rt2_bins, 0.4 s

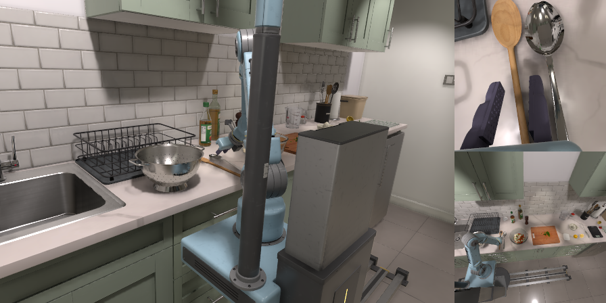R 441 -203 984, 69 -2 -73, -2 -100 0, 29. Base. Camera -441 653 1351, 68 -67 -29, -69 -72 5

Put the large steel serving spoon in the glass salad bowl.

0 124 120 118 128 130 128 151 128 128 128
